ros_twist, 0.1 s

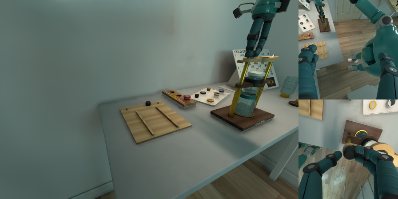R 570 -407 1032, 0 0 -100, 54 -84 0, 27, tips 0 -22 145, 12 21 146, -12 21 146. L 380 85 1381, -16 -67 -72, -98 5 17, 126, tips 0 75 145, 12 -74 147, -12 -74 147. Base. Head -9 24. Camera 199 -14 1051, 90 -14 -41, -15 -99 0

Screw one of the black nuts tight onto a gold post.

right_twist: {linear: {x: -0.002, y: -0.010, z: 0.002}, angular: {x: 0.00, y: 0.01, z: 2.03}}
right_gripper: {position: 0.028}
right_thumb: {thumb_x: 0.000, thumb_y: 0.000, thumb_z: 0.000}
right_index: {index_x: 0.000, index_y: 0.000, index_z: 0.000}
right_middle: {middle_x: 0.000, middle_y: 0.000, middle_z: 0.000}
left_twist: {linear: {x: 0.000, y: 0.000, z: 0.000}, angular: {x: 0.00, y: 0.00, z: 0.00}}
left_gripper: {position: 0.126}
left_thumb: {thumb_x: 0.000, thumb_y: 0.000, thumb_z: 0.000}
left_index: {index_x: 0.000, index_y: 0.000, index_z: 0.000}
left_middle: {middle_x: 0.000, middle_y: 0.000, middle_z: 0.000}
cmd_vel: {linear: {x: 0.000, y: 0.000}, angular: {z: 0.00}}
head: {pan: 0.00, tilt: 0.00}
